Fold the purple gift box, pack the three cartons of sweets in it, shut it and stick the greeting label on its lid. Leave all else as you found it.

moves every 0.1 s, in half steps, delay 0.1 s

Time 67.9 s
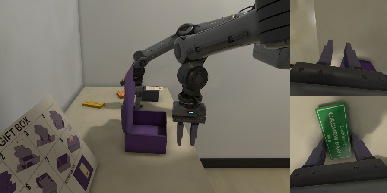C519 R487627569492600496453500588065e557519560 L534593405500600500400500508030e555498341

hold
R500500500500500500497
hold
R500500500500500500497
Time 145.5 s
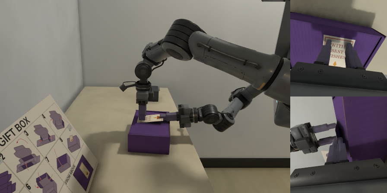C519 R519605480401514509513599498000e632600535 L500607482500600500509500600036e526515415

L500506500
hold
hold
R502498501500500500514
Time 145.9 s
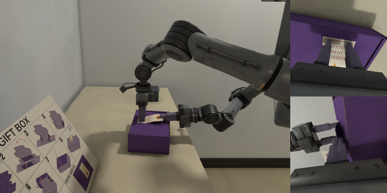C519 R519605480401514509513599498000e632600535 L499608482500600500509500600036e526516415

R500494500
hold
R504498500
R521500500
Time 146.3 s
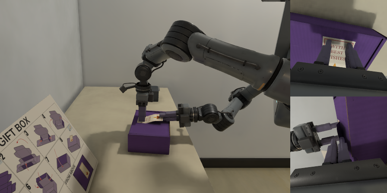C519 R519604480401513509513599499014e632600535 L499608482500600500509500600036e526516415

R540500497
R553502495e527504506
R554504494e527504506 L503506499
R549512495
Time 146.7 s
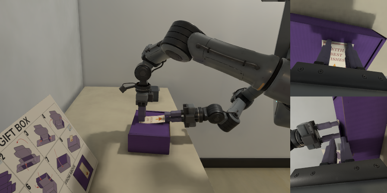C519 R526604479401514509514599498014e636601536 L499608482500600500509500600036e526516415

R541524496
R524544498
R504546500
R486530501
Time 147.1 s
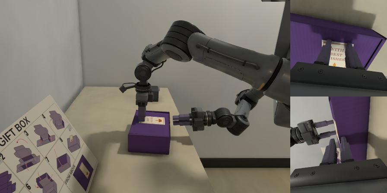C519 R534609479401513509513599499014e642603536 L499608482500600500509500600036e526516415

R481514501 L505506498
R487504502 L520506497
R497502501 L534506496
L544506495
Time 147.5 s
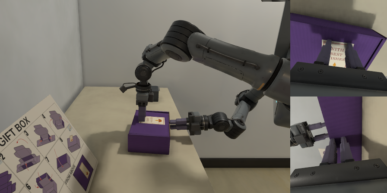C519 R531613479401513509513599499014e641603535 L500608482499600500509500600036e526515414

L546506496
L546506496e498492492
L544506495e498492492
L546506496e498496492
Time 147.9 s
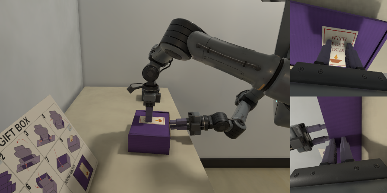C519 R531613479401513509513599499014e641603535 L508608481499600500509500600036e525514412

L544506495
L546506496
L541506496
L529506498
